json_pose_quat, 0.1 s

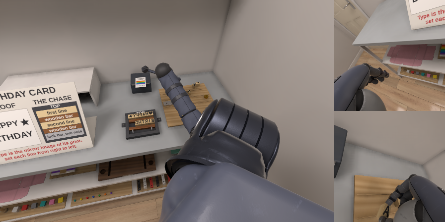R 408 -653 78, 0 0 -100, 12 -99 0, 11, tips 15 28 125, 15 63 126, 7 45 63, -10 42 57, -22 42 51. L 611 227 99, 0 0 -100, -100 0 0, 96, tips 15 12 123, 21 -106 124, 4 -106 125, -13 -107 122, -28 -104 102. Base. Head -60 48. Camera 89 -69 655, 33 -58 -75, -87 -50 0
{"right": {"position": [0.408, -0.653, 0.078], "rotation": [0.001, 0.998, 0.061, 0.001], "gripper": 0.011, "thumb": [0.015, 0.028, 0.125], "index": [0.015, 0.063, 0.126], "middle": [0.007, 0.045, 0.063], "ring": [-0.010, 0.042, 0.057], "little": [-0.022, 0.042, 0.051]}, "left": {"position": [0.611, 0.227, 0.099], "rotation": [0.000, -0.707, 0.707, 0.001], "gripper": 0.096, "thumb": [0.015, 0.012, 0.123], "index": [0.021, -0.106, 0.124], "middle": [0.004, -0.106, 0.125], "ring": [-0.013, -0.107, 0.122], "little": [-0.028, -0.104, 0.102]}, "base": [0.000, 0.000, 0.000], "head": [-1.053, 0.842]}

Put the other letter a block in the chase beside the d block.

{"right": {"position": [0.420, -0.604, 0.086], "rotation": [-0.003, 0.993, 0.117, -0.001], "gripper": 0.000, "thumb": [0.016, 0.040, 0.122], "index": [0.017, 0.051, 0.123], "ring": [-0.011, 0.043, 0.056], "little": [-0.021, 0.041, 0.052]}, "head": [-1.051, 0.842]}
